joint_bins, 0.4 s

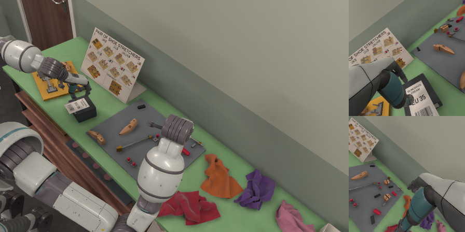R joints 31 68 55 109 78 -110 1, 465 -672 360, 0 0 -100, 100 0 0, 119, tips 21 -14 152, 30 130 154, 6 130 155. L joints 118 39 -89 126 -125 74 -114, 631 -22 127, -1 0 -100, -90 43 1, 25, tips 21 -27 153, 22 -90 155, 9 -54 93. Torso joints 384. Base. Camera -226 -877 1303, 64 22 -74, 46 -88 13

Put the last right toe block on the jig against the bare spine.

128 128 128 128 128 128 128 255 128 128 128 128 128 128 128 128 128 128 88 125 131 116 152 167 54 128 128 128 128 128 128 128 128 128 127 128 128 128
